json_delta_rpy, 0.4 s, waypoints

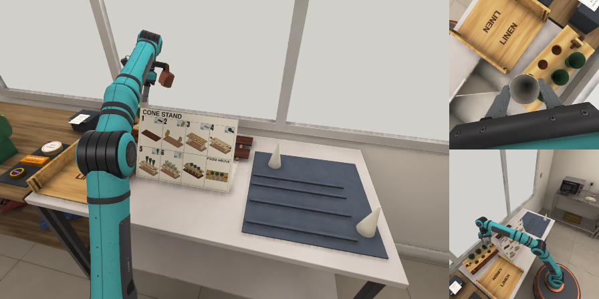R 833 261 253, -22 25 -94, 66 75 4, 55. Camera -16 -319 700, 77 18 -61, 24 -97 1

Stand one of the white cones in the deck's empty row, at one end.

{"arm": {"position": {"x": 8.2, "y": 15.1, "z": -57.4}, "rotation": {"roll": -0.3, "pitch": 3.9, "yaw": 0.6}, "grip": 0.46}}
